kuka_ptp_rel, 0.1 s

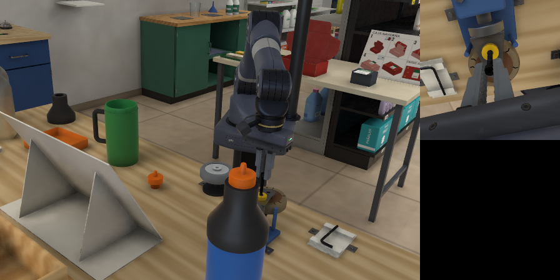R joints -15 56 42 0 82 33, 655 158 963, 0 0 -100, -30 -95 0, 11. Torso joints 478. Base. Camera 1564 264 1438, -88 -24 -40, -28 96 5

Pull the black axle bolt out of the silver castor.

PTP_REL {A1 0.04, A2 0.27, A3 -0.53, A4 0.00, A5 0.42, A6 0.67}
GRIP(0.0)
